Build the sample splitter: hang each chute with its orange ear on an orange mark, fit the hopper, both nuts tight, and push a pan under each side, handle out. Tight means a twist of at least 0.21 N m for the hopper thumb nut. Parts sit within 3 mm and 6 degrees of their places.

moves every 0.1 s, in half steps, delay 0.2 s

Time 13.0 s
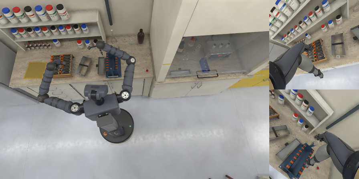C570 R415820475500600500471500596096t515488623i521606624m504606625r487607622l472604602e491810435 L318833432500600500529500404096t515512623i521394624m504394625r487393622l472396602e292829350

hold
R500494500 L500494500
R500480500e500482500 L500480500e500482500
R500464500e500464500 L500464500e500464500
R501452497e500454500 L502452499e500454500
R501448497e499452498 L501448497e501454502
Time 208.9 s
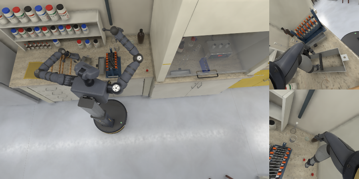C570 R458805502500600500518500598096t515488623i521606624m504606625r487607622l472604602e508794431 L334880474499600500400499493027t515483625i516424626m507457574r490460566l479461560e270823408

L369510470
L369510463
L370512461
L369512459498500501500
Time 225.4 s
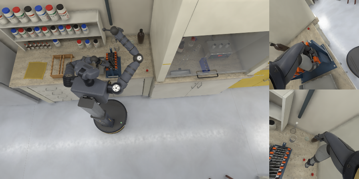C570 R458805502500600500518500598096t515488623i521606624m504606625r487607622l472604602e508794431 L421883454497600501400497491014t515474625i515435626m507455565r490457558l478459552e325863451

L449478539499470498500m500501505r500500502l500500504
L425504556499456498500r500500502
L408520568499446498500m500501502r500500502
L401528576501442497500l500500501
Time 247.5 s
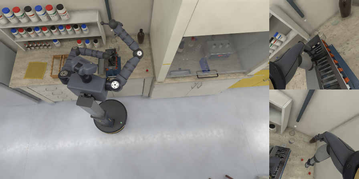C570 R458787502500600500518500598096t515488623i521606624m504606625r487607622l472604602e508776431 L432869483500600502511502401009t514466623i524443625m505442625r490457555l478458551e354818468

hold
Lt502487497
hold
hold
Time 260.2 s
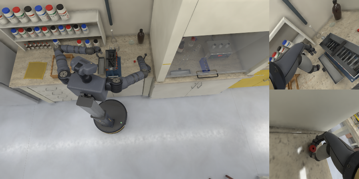C570 R539920468500600500584500446023t515526624i524565625m506564625r490540566l479539559e522832412 L404846479500600500482500402046t515484624i524423626m507423625r490460566l479461560e318804463

R500498500i499493498r500500497 L500498500
R497490499t500511497r500500497l501501498 L494494501500504500500
R490478498r500500497l500500498 L486486502500510500500
R469466494m500495498l500500498 L471474504500520500500
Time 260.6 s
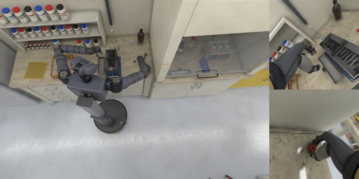C570 R539920468500600500584500446022t515527624i524565625m506564625r490540562l479539556e522832412 L404846479500600500482500402046t515484624i524423626m507423625r490460566l479461560e318804463

R443456491t502512497r500501497l500500498 L457464507500530500500
R418446485l500501498 L442452509499540498500
R399438482t502513497i499493498m500494498 L437444511497546499500
R392434481t502514497i499492498r499501499l500501499 L441448511500544500500
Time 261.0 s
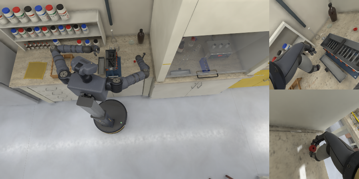C570 R534915467500600500584500446022t515527624i524565625m506564625r491540559l479540554e524830410 L400842480500600500472500404046t515484624i524423626m507423625r490460566l479461560e309802459

R390434480m500493498l500501499e498478519 L453456508500536500500
R391434482r499501499e491460537 L469470505500526500500
R391434482r500501499l500501499e482444552 L483482506500516500500
R390436480e475432560 L491494504
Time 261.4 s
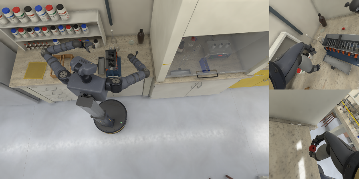C570 R513902463500600501584500446022t515527624i524565625m506563625r490541557l479541552e526826411 L387832482500600500444500417046t515484624i524423626m507423625r490460566l479461560e294799448

R390434480e464426565 L496498502
R388432481e452420568 L498500501500500500500
R388432481e438410570
R388434481
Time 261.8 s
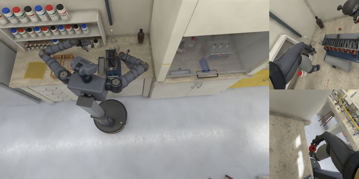C570 R490888459500600501584500446022t515527624i524564625m507563625r490542556l478542551e521813423 L384828483500600500436500423046t515484624i524423626m507423625r490460566l479461560e291798445

R388434481498500501500e413396560
R388434481e400390555
R391432482e402404540 L499498498
R394438480e412438529
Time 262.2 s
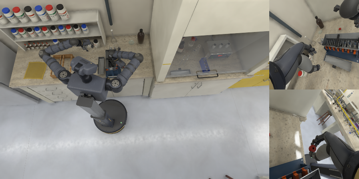C570 R464872454500600500584500446022t515527624i524564625m507563625r490542556l478542551e506795437 L384828483500600500436500424046t515484624i524423626m507423625r490460566l479461560e291798445

R407444483
R429456489
R450470492
R472490495
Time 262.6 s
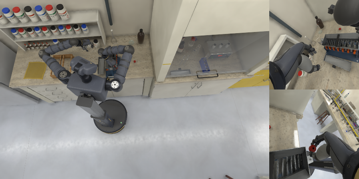C570 R442858450501600500584499446022t515527624i524564625m507563625r490542556l478542551e487779443 L383828483500600500436500423046t515484624i524423626m507423625r490460566l479461560e291798445

R488506497
R496508500
hold
hold
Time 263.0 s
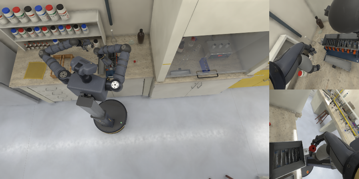C570 R435855449500600500584500446022t515527624i524564625m507563625r490542556l478542551e481779445 L384828483500600500436500424046t515484624i524423626m507423625r490460566l479461560e291798445

hold
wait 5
R502506499
R500512500
R499522498501500502500
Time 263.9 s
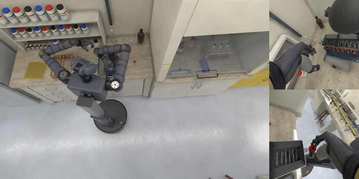C570 R434856449500600500584500446022t515527624i524564625m507563625r490542556l478542551e481779445 L384828483500600500436500423046t515484624i524423626m507423625r490460566l479461560e291798445

R499528498500500504500
R499528498
R500524500
R499518498
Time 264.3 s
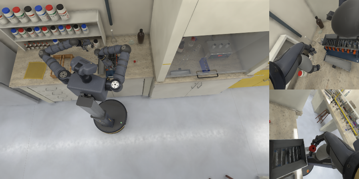C570 R434861448498600500584501446022t515527624i524564625m507563625r490542556l478542551e481781445 L384828483500600500436500423046t515484624i524423626m507423625r490460566l479461560e291798445

R499514498
R500510500
R500510500
R502508499
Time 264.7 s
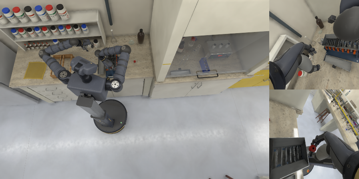C570 R434865448498600500584501446022t515527624i524564625m507563625r490542556l478542551e481784446 L384828483500600500436500423046t515484624i524423626m507423625r490460566l479461560e291798445

R500508500
hold
hold
hold
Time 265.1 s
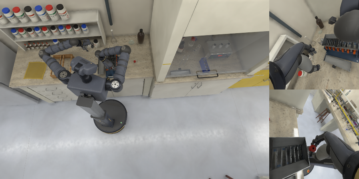C570 R434866448498600500584501446022t515527624i524564625m507563625r490542556l478542551e481785446 L384828483500600500436500423046t515484624i524423626m507423625r490460566l479461560e291798445

hold
hold
R500502500
R500504500503500501500
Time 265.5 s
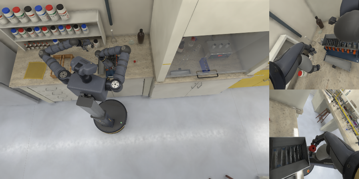C570 R434866448498600500584501446022t515527624i524564625m507563625r490542556l478542551e480785446 L384828483500600500436500423046t515484624i524423626m507423625r490460566l479461560e291798445

R500506500
R500506500500504500500
R500506500500518500500
R500506500500536500500
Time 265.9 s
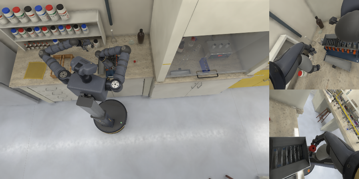C570 R434867448498600501584502446021t515527624i524564625m507563625r490542556l478542551e481785446 L384828483500600500436500423046t515484624i524423626m507423625r490460566l479461560e291798445

R501504502500564500500
R501502502501588502500t503515496m499493497r500501500
R501502502501598502500e548508485
R501502502500596500500
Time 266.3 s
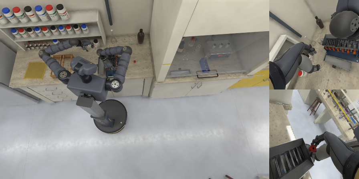C570 R434868448499600501560502420021t514527624i524564625m507563625r490542556l478542551e483788446 L384828483500600500436500423046t515484624i524423626m507423625r490460566l479461560e291798445

R501502502500578500500
R501502502499554503500
R501502502499528503500
R503502501500510500500
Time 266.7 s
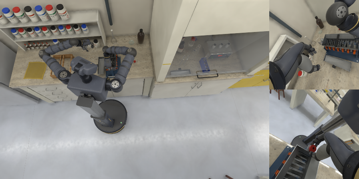C570 R434868448500600502503502400021t515527624i524564625m506563625r490543556l478542551e493789443 L384828483500600500436500423046t515484624i524423626m507423625r490460566l479461560e291798445

hold
Rt504515496
R502502499t503511497i499494498m500495498
R502500490498496501500t501504499i500498499m500498499
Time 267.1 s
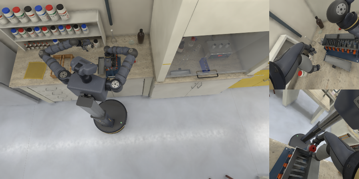C570 R434868448499600502495502400021t515527624i524564625m506563625r490543556l478542551e496789441 L384828483500600500436500423046t515484624i524423626m507423625r490460566l479461560e291798445

R506498480497490499500t500499500i500501500m500501500
R514496474497486497500t500499500i500503501m500503501
R523498469497486499500t501501500i500505501m500505501
R524500467498486501500t502503499i500505500m500505500
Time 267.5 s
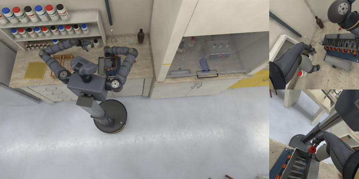C570 R434867447500600501499501400028t513520625i524564625m506563625r490543556l478542551e496789441 L384828483500600500436500423046t515484624i524423626m507423625r490460566l479461560e291798445

R518500463500486500500t502501499i500510500m500511500r500498503l500498504
R505500463499486498500t501504499r500497504l500499503
R492500468499486498500t498506499r500499505l501498506
R477500480498486501500t496507499r500499503l500500503
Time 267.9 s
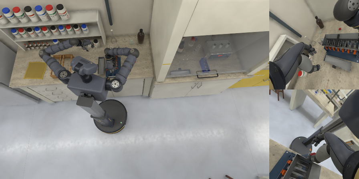C570 R438867442500600501508501400044t517512625i524571625m506570625r490542557l478541552e499788440 L384828483500600500436500424046t515484624i524423626m507423625r490460566l479461560e291798445

R466498489498484501500t493507499l500500503
R465500501500484500500t490503499r500500502l500500502
R468502517500484500500t488497500r500500502
R482502528500486500500t490492501r500500502
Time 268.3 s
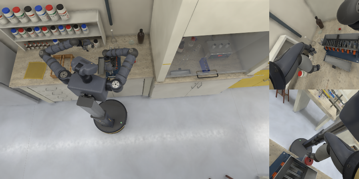C570 R436867437500600500518500402036t521525623i524576626m506576626r490540562l478540557e496788441 L385828483500600500436500424046t515484624i524423626m507423625r490460566l479461560e292798446

R498502534500486500500t494489502r500500502l501500501
R515502533498486501500t498488502r500500502
R527502525498486501500t502490501r500500502l500499501
R534500511500486500500t504494500l500499501
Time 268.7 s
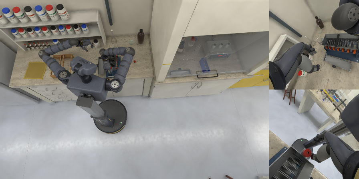C570 R432867442500600501528500404041t508520624i524576626m506576626r490540565l479540559e490789444 L383828483500600500436500423046t515484624i524423626m507423625r490460566l479461560e291798445

R535500499502486499500t507498500
R529500487502488499500t507502500
R523500478500488500500t507506501
R512500473500486500500t505509501
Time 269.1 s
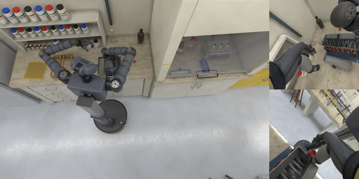C570 R439868445500600501537501407053t511508624i524576626m506576626r490540566l479539560e492789443 L384828483500600500436500423046t515484624i524423626m507423625r490460566l479461560e291798445

R502500471499486498500t502511500
R488500473499486498500t499512500
R475498479498486501500t495511499
R466498489498486501500t492508499e465496514
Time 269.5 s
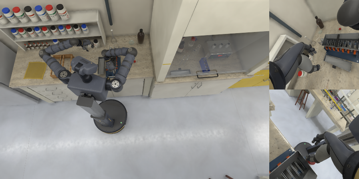C570 R441868440500600501545500411049t523512625i524576626m506576626r490540566l479539560e494788442 L384828483500600500436500424046t515484624i524423626m507423625r490460566l479461560e291798445

R463500501500486500500t489501500
R471502518500486500500t488494501
R483502530500486500500t490489501
R501502537500486500500t494486501
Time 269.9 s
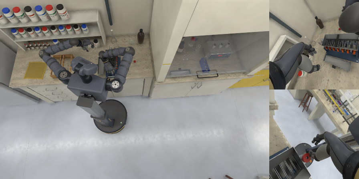C570 R436867439500600500553500415032t517529623i524576626m506576626r490540566l479539560e489787444 L384828482500600500436500424046t515484624i524423626m507423625r490460566l479461560e292798446

R517502536501486502500t500486501
R528502527500486500500t504488502
R533502515500488500500t509494502
R533500500500488500500t511500501
